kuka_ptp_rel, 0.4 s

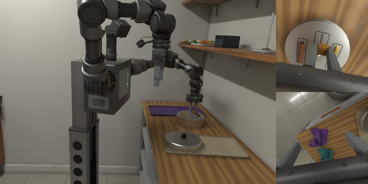R joints -5 146 26 108 -80 57 130, 377 -400 464, 0 0 -100, 0 100 0, 110. L joints 105 40 -117 89 -73 12 -118, 564 359 114, -1 0 -100, -97 -25 1, 23. Torso joints 748. Base. Camera 468 -1245 624, -19 95 -24, 98 21 5

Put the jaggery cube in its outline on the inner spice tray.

R: PTP_REL {A1 -0.04, A2 -0.13, A3 -0.23, A4 -0.13, A5 -0.02, A6 -0.10, A7 -0.29}
L: PTP_REL {A1 -1.05, A2 -1.13, A3 0.02, A4 -1.07, A5 0.63, A6 -0.31, A7 0.22}
L: GRIP(20.6)
